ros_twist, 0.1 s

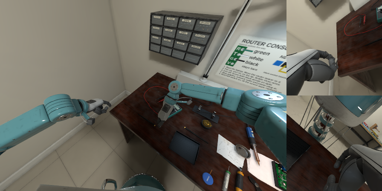R 436 -94 820, 0 0 -100, -80 60 0, 12, tips 18 28 106, 18 66 108, 6 43 74. L 418 241 903, 0 0 -100, -99 17 0, 0, tips 33 -78 95, 29 -110 121, 5 -40 64. Base. Head 3 47. Camera 156 6 1343, 68 4 -73, 6 -100 0

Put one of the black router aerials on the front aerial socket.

right_twist: {linear: {x: 0.000, y: 0.000, z: 0.000}, angular: {x: 0.00, y: 0.00, z: 0.00}}
right_gripper: {position: 0.012}
right_thumb: {thumb_x: 0.000, thumb_y: 0.000, thumb_z: 0.000}
right_index: {index_x: 0.000, index_y: 0.000, index_z: 0.000}
right_middle: {middle_x: 0.000, middle_y: 0.000, middle_z: 0.000}
left_twist: {linear: {x: 0.000, y: 0.000, z: 0.000}, angular: {x: 0.00, y: 0.00, z: 0.00}}
left_gripper: {position: 0.000}
left_thumb: {thumb_x: 0.000, thumb_y: 0.000, thumb_z: 0.000}
left_index: {index_x: 0.000, index_y: 0.000, index_z: 0.000}
left_middle: {middle_x: 0.000, middle_y: 0.000, middle_z: 0.000}
cmd_vel: {linear: {x: 0.097, y: 0.169}, angular: {z: 0.16}}
head: {pan: 0.00, tilt: 0.00}
